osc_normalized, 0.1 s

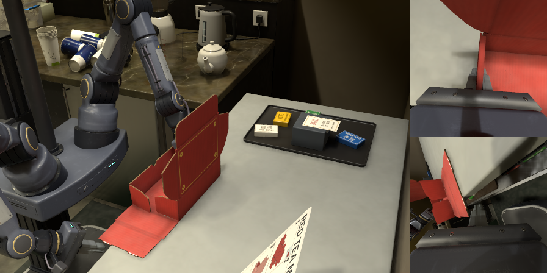R 381 -278 -21, 40 71 -58, -28 -51 -81, 0. L 498 117 22, 49 -4 -87, -8 -100 0, 9. Base. Camera 998 -882 796, -38 77 -51, 91 42 -3

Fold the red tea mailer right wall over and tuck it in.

[0.004, 0.013, 0.072, 0.008, -0.003, 0.026, 0.73, 0.000, 0.000, 0.000, 0.000, 0.000, 0.000, 0.89, 0.000, 0.000, 0.000]
